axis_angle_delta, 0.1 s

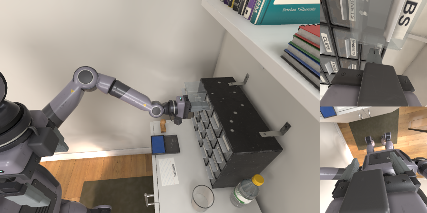R 274 54 1247, 0 0 -100, 0 -100 0, 94. L 705 382 1066, 100 1 0, 0 0 100, 2. Camera 471 -102 1559, 6 71 -70, 100 -9 0

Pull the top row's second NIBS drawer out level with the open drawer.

left position: -0.3 0.0 0.0; gripper: 0.0
